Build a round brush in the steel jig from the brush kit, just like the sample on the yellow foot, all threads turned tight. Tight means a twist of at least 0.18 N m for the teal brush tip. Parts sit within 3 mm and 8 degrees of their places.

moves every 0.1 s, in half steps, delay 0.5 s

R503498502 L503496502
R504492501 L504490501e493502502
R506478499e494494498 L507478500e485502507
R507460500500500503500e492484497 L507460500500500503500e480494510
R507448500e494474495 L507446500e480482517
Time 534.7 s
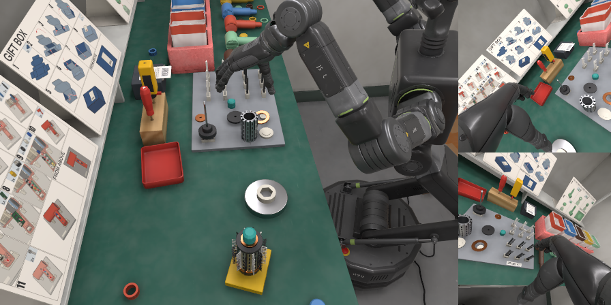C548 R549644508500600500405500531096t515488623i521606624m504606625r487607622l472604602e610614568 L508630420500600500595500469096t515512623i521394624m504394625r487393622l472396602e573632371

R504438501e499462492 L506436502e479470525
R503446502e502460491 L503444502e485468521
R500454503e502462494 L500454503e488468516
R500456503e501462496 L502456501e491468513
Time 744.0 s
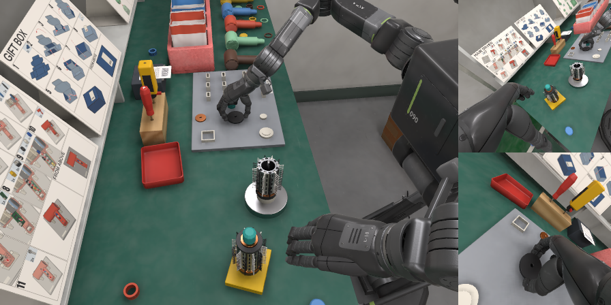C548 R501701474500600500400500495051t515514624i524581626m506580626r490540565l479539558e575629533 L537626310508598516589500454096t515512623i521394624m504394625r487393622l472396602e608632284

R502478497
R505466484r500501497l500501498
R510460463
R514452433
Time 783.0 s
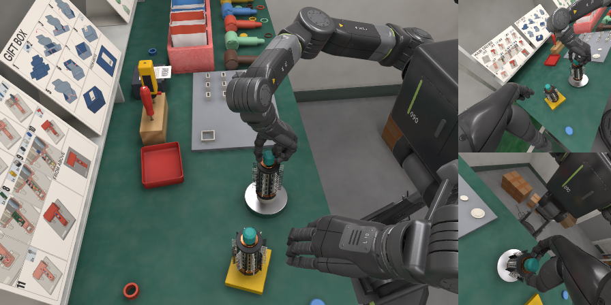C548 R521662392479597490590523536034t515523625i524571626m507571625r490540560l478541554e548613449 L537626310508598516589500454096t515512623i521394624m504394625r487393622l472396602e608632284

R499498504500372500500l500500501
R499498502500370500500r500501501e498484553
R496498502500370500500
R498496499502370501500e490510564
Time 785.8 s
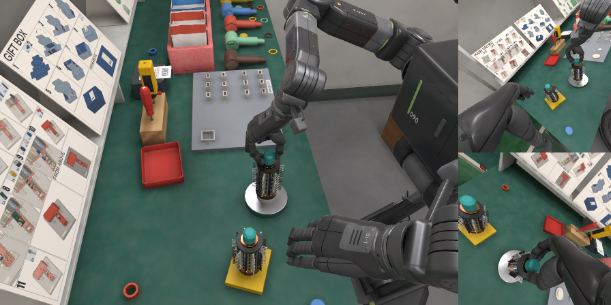C548 R520662392522597495404523518021t514529624i524565625m506565625r490541558l479540553e549605469 L537626310508598516589500454096t515512623i521394624m504394625r487393622l472396602e608632284

R507498500500630500500e496534455
R506498499498628499500
R504498501498630499500e489540484
R504498501500630500500
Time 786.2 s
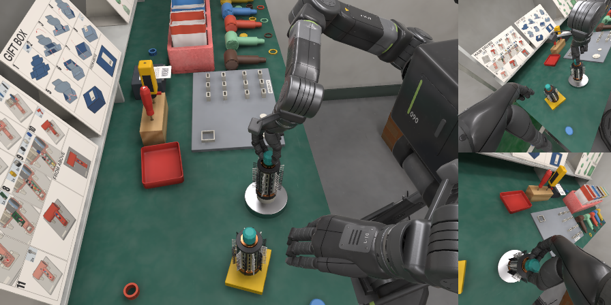C548 R521662392511597480453523585021t514529624i524565626m506565625r490542557l478541551e551604455 L537626310508598516589500454096t515512623i521394624m504394625r487393622l472396602e608632284

R504498501500630500500
R503498500499632502500
R501498498499630502500
R500498500500630500500
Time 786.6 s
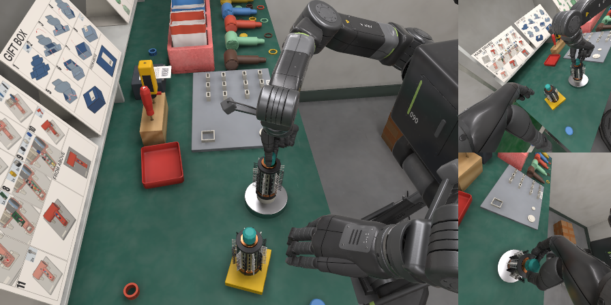C548 R521662392491597479537522590021t514529624i524565626m506565625r490542556l478541551e550609447 L537626310508598516589500454096t515512623i521394624m504394625r487393622l472396602e608632284

R500498500498630499500
R500498500499630502500
R500496500499604502500t502509498i499495499m500496499
R500494503499556502500t500501500i500500501m500500501
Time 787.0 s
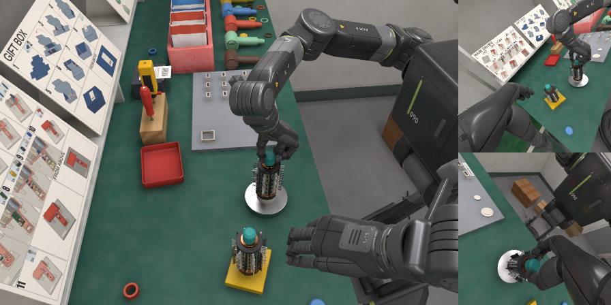C548 R521663392478597496596523518021t514529624i524565626m506565625r490542556l478541551e548614451 L537626310508598516589500454096t515512623i521394624m504394625r487393622l472396602e608632284

R502494504499492502500t500499500i500501500m500501500
R503498502499428502500t500499500i500501500m500501500
R505500504500388500500t500498500i500502499m500502499
R504500505500372500500t500498499i500502499m500503499
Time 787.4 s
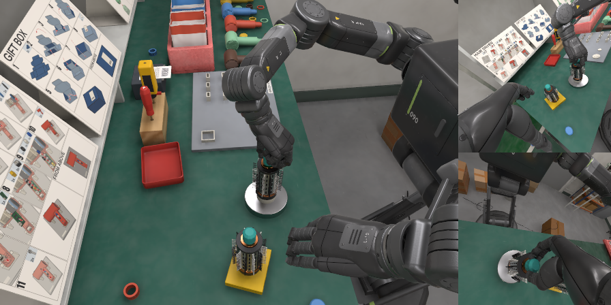C548 R521663392482597513581523446021t514529624i524565626m506565625r490542556l478541551e547612461 L537626310508598516589500454096t515512623i521394624m504394625r487393622l472396602e608632284

R504500508500370500500t500495500i500505500m500505500r500500503l500500502
R504500508500368500500t500496500i500504500m500503500r500499504l500499503
R504498508502368501500t501498500r501497504l501498506
R501498508502368501500i499500500r500499505
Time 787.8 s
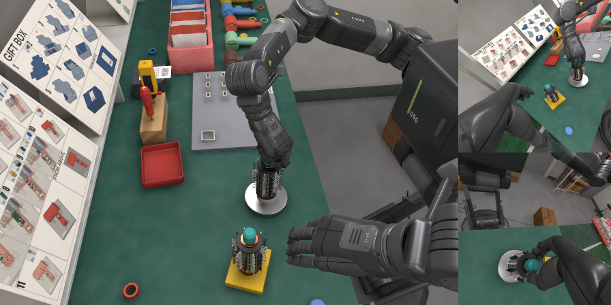C548 R520662392482597513578523442025t514527625i524567626m506567625r490542556l478541551e547611462 L537626310508598516589500454096t515512623i521394624m504394625r487393622l472396602e608632284

R500498507502370501500r500500504l500500503
R498496506502370501500r500501503l500500502e514464495
R499496504502370501500r500500502l500500502e521442505
R498498506502370501500r500500502
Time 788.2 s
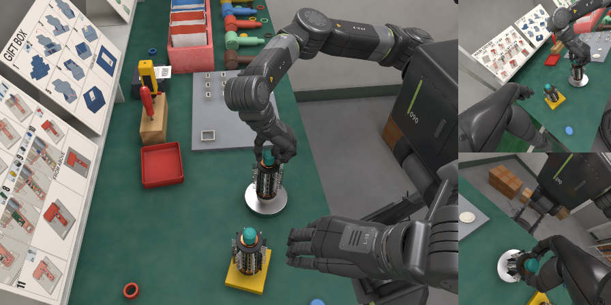C548 R521663392478597494595523523034t514522624i524571626m506571625r490542559l478541553e547615451 L537626310508598516589500454096t515512623i521394624m504394625r487393622l472396602e608632284

R498498506502372501500e507466535
R498498503500370500500r500500501
R499496502500370500500
R500498500501368498500
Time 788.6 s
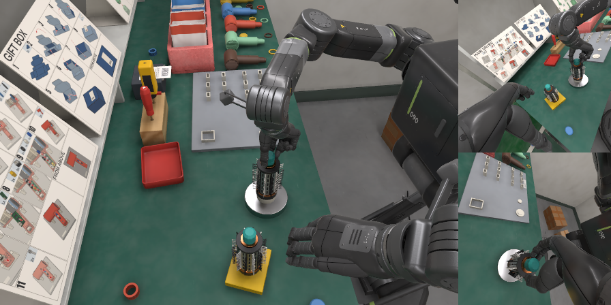C548 R521663392490597479542523588034t515522624i523571626m506571625r490541564l478540558e549612448 L537626310508598516589500454096t515512623i521394624m504394625r487393622l472396602e608632284

R500498500500372500500l501499501
R500498500500372500500
R500498500500370500500t500504500i500494499m500496500
R501498498500370500500
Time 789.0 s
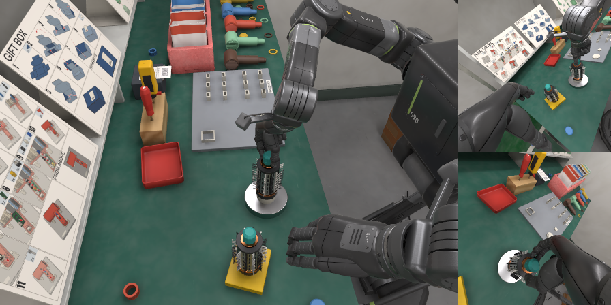C548 R521663392509597479458523588034t515522624i523571626m506571625r490541566l478540559e551604454 L537626310508598516589500454096t515512623i521394624m504394625r487393622l472396602e608632284

R501498498499396502500t500504500i500495500m500496500
R502498501499444502500t500503500i500496500m500496500
Rt500499500i500501500m500496500
Rt499500500i500499500m500501500
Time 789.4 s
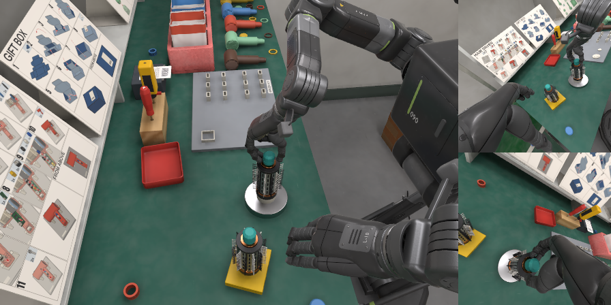C548 R521663392522597495405523523034t515522624i523571626m506571625r490541566l479539560e549605468 L537626310508598516589500454096t515512623i521394624m504394625r487393622l472396602e608632284

R503498502498500499500t500507498i500496499m500499499r500500499l500500499
Rt500512497i500493498m500496498r500500497l500500497
Rt500507499i500496499m500497499l501500497
Rt500507499i499495499m500496499r500500497
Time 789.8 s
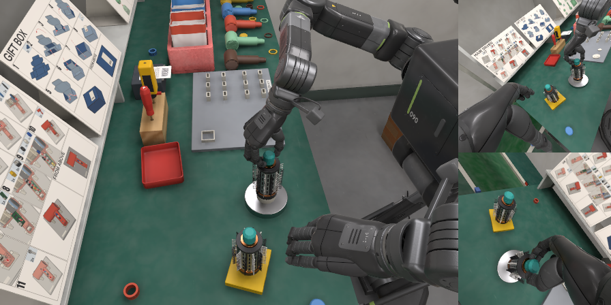C548 R520662392520597510412522458025t516526624i523566626m506567625r490540566l479539560e547611476 L537626310508598516589500454096t515512623i521394624m504394625r487393622l472396602e608632284

Rt500510498i499494499m500495499r500500497l501501497
hold
Rt501512497i499493498m500494498r500500497l500500498
Rr500500497l500500498
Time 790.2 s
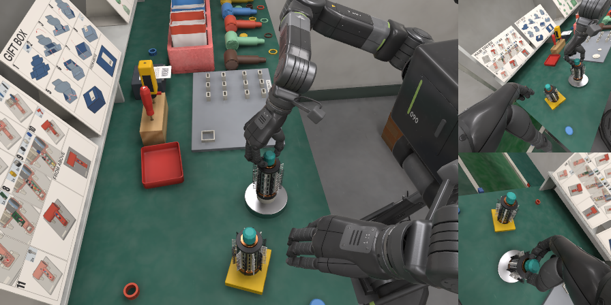C548 R521663392520597510413523457023t516527624i524565625m506566625r490540565l479539559e547611477 L537626310508598516589500454096t515512623i521394624m504394625r487393622l472396602e608632284

Rl500500498
hold
Rr500501498l500501498
hold
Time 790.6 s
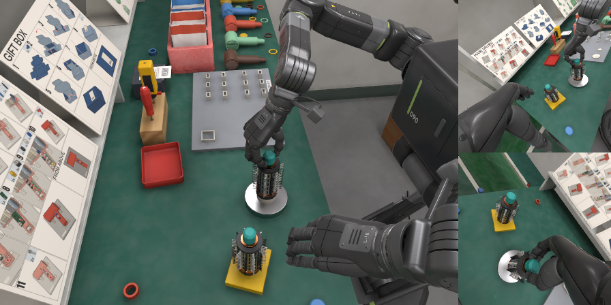C548 R520662392520597510412523457023t515528624i524565625m506566625r490540561l479540555e547611477 L537626310508598516589500454096t515512623i521394624m504394625r487393622l472396602e608632284

R502498504500526500500
R501498506500574500500r499501499l500501499
R502498507500612500500
R504498505500628500500
R504498505500630500500t502514496i498493498m499493498r500502499
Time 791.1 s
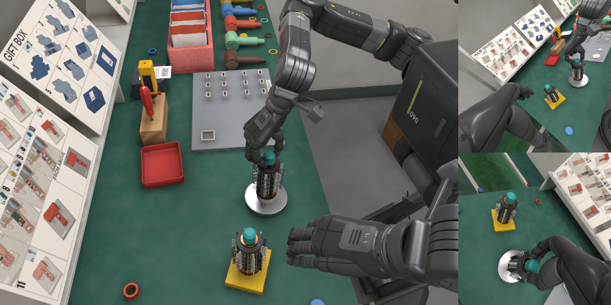C548 R520663392520597510412523457022t516528624i524564625m506565625r490540558l479540552e547611477 L537626310508598516589500454096t515512623i521394624m504394625r487393622l472396602e608632284

R504498505500632500500t502516496i498492498m499492498
R505498506501632498500t502517495m500492497e510492426
R506498505501630498500e511498428
R508500503501630498500e515492432
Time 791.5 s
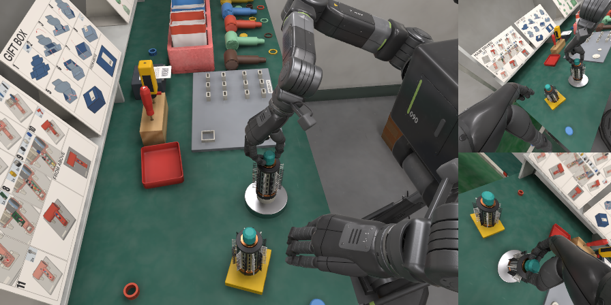C548 R520663392523597501403523496022t515528624i524564625m507565625r490542556l478541551e548608472 L537626310508598516589500454096t515512623i521394624m504394625r487393622l472396602e608632284

R507498500500630500500i499491497e510506443
R507498500499630502500e494534458
R506500499500630500500e486554472
R504500501498630499500
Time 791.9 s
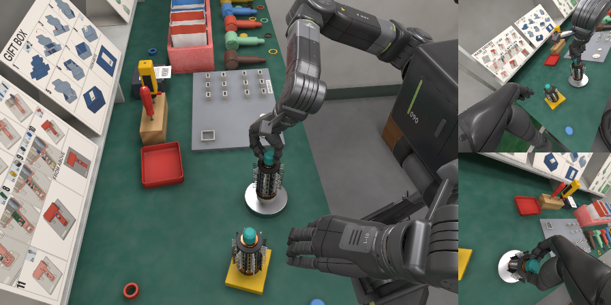C548 R521663392513597481444523580022t515528624i523564625m506565625r490543556l478541551e550605455 L537626310508598516589500454096t515512623i521394624m504394625r487393622l472396602e608632284

R503500500500630500500
R503498500499630502500
R503498500499630502500e491502526
R501498498499630502500
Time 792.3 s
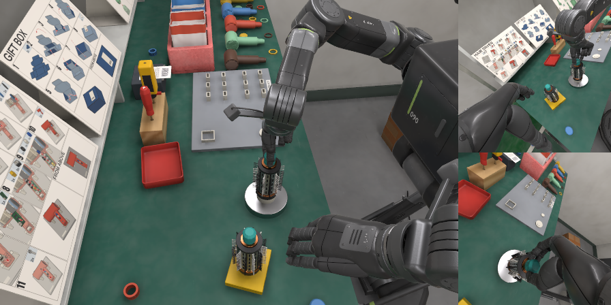C548 R521663392496597478515522596022t515528624i524564625m507565625r490543555l478541551e551607448 L537626310508598516589500454096t515512623i521394624m504394625r487393622l472396602e608632284

R500498500500632500500t503516496
R500498500497630500500
R499498502497630500500
R499496502497602500500t501508498i499496499m500496499
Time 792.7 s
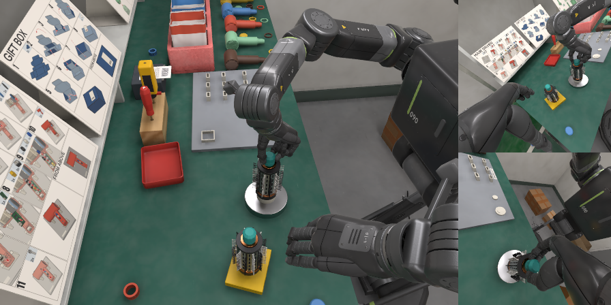C548 R521663392479597491589522539022t515528624i524564625m507565625r490543555l478541551e548613449 L537626310508598516589500454096t515512623i521394624m504394625r487393622l472396602e608632284

R500494503499556502500t499500500i500499500m500500501
R503494502499492502500t500499500i500501500m500501500
R505498504499430502500t500499500i500501500m500501500
R505502504500388500500t500499499i500502499m500502499
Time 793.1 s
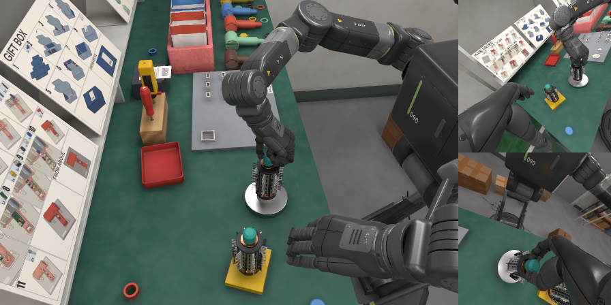C548 R521663392479597509591523465022t515528624i524564625m507565625r490543555l478541551e547611457 L537626310508598516589500454096t515512623i521394624m504394625r487393622l472396602e608632284

R504502505500372500500t500498500i500503500m500503500
R502500507502368501500t500496500i500503500m500503500
R502498507502368501500t500497500i500503500r500499501l500499501
R504498508502368501500t500499500i500502500m500501500r500499502
